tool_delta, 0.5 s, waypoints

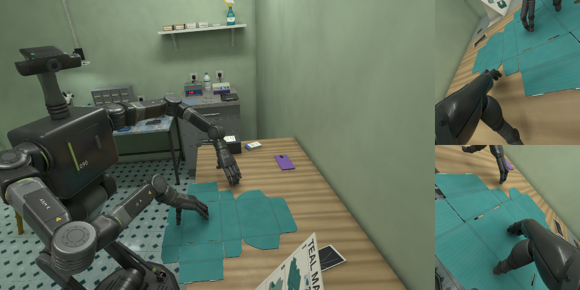R -162 681 762, 2 100 0, 94 -2 34, 90, tips 15 -3 126, 21 100 126, 4 104 126, -13 105 121, -28 102 103. L -19 682 1030, -2 100 3, -40 -4 92, 96, tips 15 36 106, 21 -130 107, 4 -130 108, -13 -131 104, -31 -125 83. Base. Camera 1548, -4 44 90, 100 8 0

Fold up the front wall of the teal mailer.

R500498504483495500503t500496499i500501500m500499500r500500500l500502498 L478492505504498523500t500500500i500500501m499501501l500500500 B501501500
